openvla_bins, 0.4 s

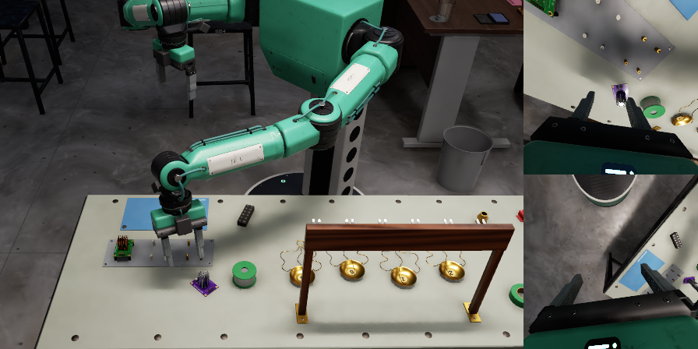R -224 -231 1434, -3 78 62, 73 44 -52, 110. L -172 183 1224, 8 91 40, 91 -23 33, 60. Camera 1784, 3 -78 -62

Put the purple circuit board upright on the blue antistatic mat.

128 128 128 128 128 128 255 158 149 123 129 84 93 116
